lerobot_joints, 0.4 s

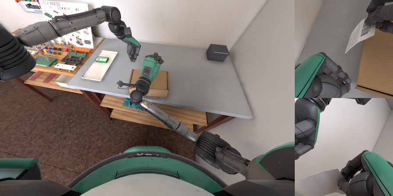R joints 25 5 -55 97 -84 -79 77, 540 -36 985, 83 -40 -38, 35 -14 93, 0, tips 15 44 123, 20 55 125, 4 56 125, -12 51 121, -28 54 109. L joints 96 27 -94 67 98 -62 -15, 606 83 948, -13 18 -98, -59 78 22, 0, tips 15 -41 124, 21 -51 126, 4 -49 125, -12 -51 122, -27 -53 110. Torso joints 267. Base. Head 0 52. Camera 116 -1 1306, 53 0 -85, 0 -100 0
{"right_j1.pos": 24.8, "right_j2.pos": 5.3, "right_j3.pos": -54.8, "right_j4.pos": 96.9, "right_j5.pos": -83.8, "right_j6.pos": -79.2, "right_j7.pos": 77.4, "right_grip.pos": 0, "right_thumb_x.pos": 15.4, "right_thumb_y.pos": 43.9, "right_thumb_z.pos": 122.6, "right_index_x.pos": 20.4, "right_index_y.pos": 55.1, "right_index_z.pos": 124.8, "right_middle_x.pos": 4.4, "right_middle_y.pos": 55.5, "right_middle_z.pos": 124.7, "right_ring_x.pos": -12.1, "right_ring_y.pos": 50.9, "right_ring_z.pos": 121.2, "right_little_x.pos": -28.0, "right_little_y.pos": 53.9, "right_little_z.pos": 109.4, "left_j1.pos": 95.6, "left_j2.pos": 26.9, "left_j3.pos": -94.3, "left_j4.pos": 66.8, "left_j5.pos": 97.7, "left_j6.pos": -62.4, "left_j7.pos": -14.8, "left_grip.pos": 0, "left_thumb_x.pos": 14.7, "left_thumb_y.pos": -41.2, "left_thumb_z.pos": 124.0, "left_index_x.pos": 21.4, "left_index_y.pos": -51.1, "left_index_z.pos": 125.8, "left_middle_x.pos": 3.6, "left_middle_y.pos": -49.3, "left_middle_z.pos": 125.3, "left_ring_x.pos": -12.1, "left_ring_y.pos": -50.5, "left_ring_z.pos": 122.1, "left_little_x.pos": -27.2, "left_little_y.pos": -52.7, "left_little_z.pos": 109.6, "t1.pos": 267.0, "forward.pos": 0.0, "left.pos": 0.0, "turn_left.pos": 0.0, "pan.pos": 0.0, "tilt.pos": 52.0}

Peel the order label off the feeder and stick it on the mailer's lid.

{"right_j1.pos": 24.8, "right_j2.pos": 5.3, "right_j3.pos": -54.8, "right_j4.pos": 96.8, "right_j5.pos": -83.8, "right_j6.pos": -79.2, "right_j7.pos": 77.4, "right_grip.pos": 0, "right_thumb_x.pos": 15.7, "right_thumb_y.pos": 50.4, "right_thumb_z.pos": 120.3, "right_index_x.pos": 20.4, "right_index_y.pos": 48.1, "right_index_z.pos": 121.8, "right_middle_x.pos": 4.4, "right_middle_y.pos": 52.5, "right_middle_z.pos": 122.7, "right_ring_x.pos": -12.1, "right_ring_y.pos": 49.9, "right_ring_z.pos": 121.2, "right_little_x.pos": -27.8, "right_little_y.pos": 53.8, "right_little_z.pos": 109.3, "left_j1.pos": 95.5, "left_j2.pos": 26.8, "left_j3.pos": -94.3, "left_j4.pos": 66.6, "left_j5.pos": 97.7, "left_j6.pos": -62.4, "left_j7.pos": -14.9, "left_grip.pos": 0, "left_thumb_x.pos": 14.9, "left_thumb_y.pos": -44.4, "left_thumb_z.pos": 123.0, "left_index_x.pos": 21.2, "left_index_y.pos": -47.5, "left_index_z.pos": 124.7, "left_middle_x.pos": 3.8, "left_middle_y.pos": -48.9, "left_middle_z.pos": 124.6, "left_ring_x.pos": -12.1, "left_ring_y.pos": -50.5, "left_ring_z.pos": 122.1, "left_little_x.pos": -27.1, "left_little_y.pos": -52.7, "left_little_z.pos": 109.6, "t1.pos": 267.0, "forward.pos": -13.1, "left.pos": 85.4, "turn_left.pos": -7.6, "pan.pos": -0.2, "tilt.pos": 51.8}
